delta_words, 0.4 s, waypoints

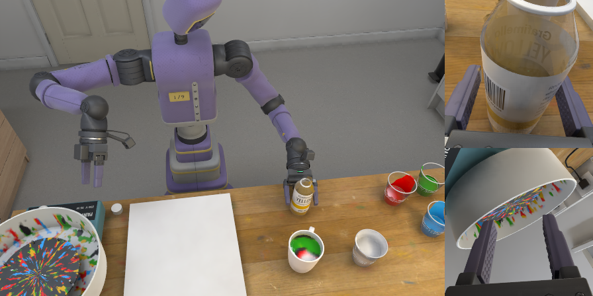R -331 675 511, -7 70 -71, 79 -39 -48, 43. L 213 828 549, -3 18 -98, -100 0 3, 68. Camera 882, -1 74 67, 100 1 0

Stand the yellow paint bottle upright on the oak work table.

R right 0 tipaway 0 L up 36 away 50 tipaway 11
